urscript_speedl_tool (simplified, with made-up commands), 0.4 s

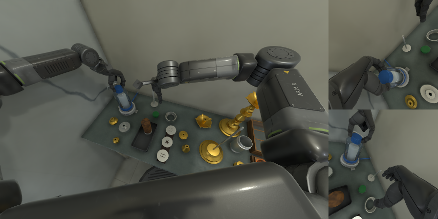R -34 418 385, 0 100 0, -33 0 94, 76, tips 15 1 124, 21 92 126, 4 92 126, -13 93 121, -28 93 108. L -263 440 459, -11 98 -19, -48 -22 -85, 37, tips 15 -21 124, 24 -73 125, 6 -73 125, -10 -42 56, -22 -42 51. Base. Head -8 55. Camera 648, 0 82 57, 100 0 0

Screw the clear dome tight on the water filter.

right: speedl(in_tool([0.000, 0.000, 0.000, 0.00, 0.00, 0.00]), a=5)
right: rq_move(52)
right: set_thumb([0.000, 0.000, 0.000])
right: set_index([0.000, 0.000, 0.000])
right: set_middle([0.000, 0.000, 0.000])
right: set_ring([0.000, 0.000, 0.000])
right: set_little([0.000, 0.000, 0.000])
left: speedl(in_tool([0.001, -0.002, 0.001, 0.01, -0.43, 1.90]), a=5)
left: rq_move(195)
left: set_thumb([0.000, 0.000, 0.000])
left: set_index([0.000, 0.000, 0.000])
left: set_middle([0.000, 0.000, 0.000])
left: set_ring([-0.002, -0.003, -0.003])
left: set_little([0.000, 0.000, 0.000])
set_base([0.000, 0.000, 0.000])
set_head([0.00, 0.00])
